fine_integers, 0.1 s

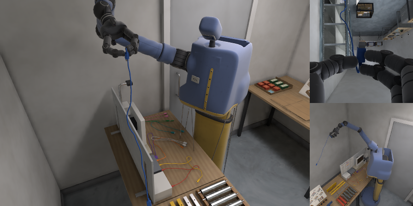R 825 -7 1072, 35 83 -43, -90 43 10, 6, tips 0 -18 160, 15 15 160, -15 7 161. Base. Camera 1395 585 1389, -64 -52 -56, -62 79 -3
82522,-698,107222,-10685,18243,8006,602,0,-1762,16016,1517,1469,15968,-1517,710,16124,0,0,0

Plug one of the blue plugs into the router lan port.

82683,-464,107835,-10544,18225,8030,0,0,-270,15103,1517,407,15492,-1517,-498,15407,-5,7,0
